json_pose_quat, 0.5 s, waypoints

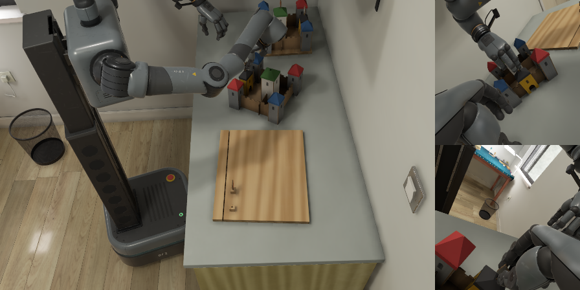R 562 37 148, -5 5 -100, -71 71 7, 1, tips 16 38 124, 24 56 125, 6 54 125, -13 42 58. L 488 231 192, 1 0 -100, -67 74 -1, 45, tips 17 -16 123, 26 -78 124, 6 -78 124, -15 -78 121. Base. Camera 155 -1202 1232, 13 63 -77, 95 -29 -8
{"right": {"position": [0.562, 0.037, 0.148], "rotation": [0.014, 0.383, -0.923, -0.031], "gripper": 0.001, "thumb": [0.016, 0.038, 0.124], "index": [0.024, 0.056, 0.125], "middle": [0.006, 0.054, 0.125], "ring": [-0.013, 0.042, 0.058]}, "left": {"position": [0.488, 0.231, 0.192], "rotation": [0.003, -0.358, 0.934, -0.002], "gripper": 0.045, "thumb": [0.017, -0.016, 0.123], "index": [0.026, -0.078, 0.124], "middle": [0.006, -0.078, 0.124], "ring": [-0.015, -0.078, 0.121]}, "base": [0.000, 0.000, 0.000]}

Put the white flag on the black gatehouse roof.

{"right": {"position": [0.562, 0.037, 0.147], "gripper": 0.014, "thumb": [0.016, 0.031, 0.124], "index": [0.025, 0.063, 0.125], "middle": [0.006, 0.062, 0.125], "ring": [-0.013, 0.041, 0.061]}, "left": {"gripper": 0.046, "ring": [-0.016, -0.079, 0.121]}}
